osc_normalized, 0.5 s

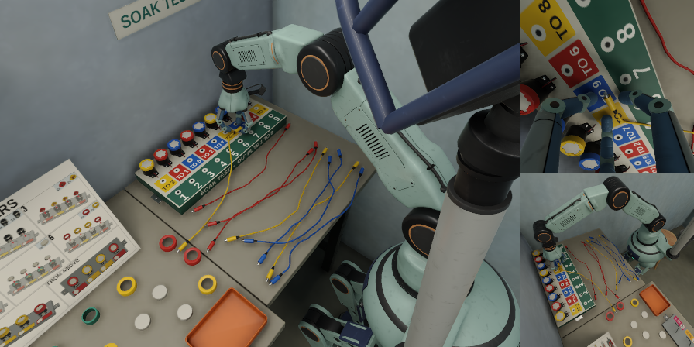R 596 -86 53, 1 -1 -100, -50 87 -1, 36, tips 0 -25 146, 24 14 146, -23 13 146. Base. Camera -1 489 781, 43 -49 -76, -77 -64 -3

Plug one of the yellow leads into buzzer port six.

[0.002, 0.003, 0.027, 0.000, 0.000, -0.028, 0.49, 0.000, -0.003, 0.007, 0.000, 0.000, 0.000, 0.000, 0.000, 0.000, 0.000, 0.000, 0.000]
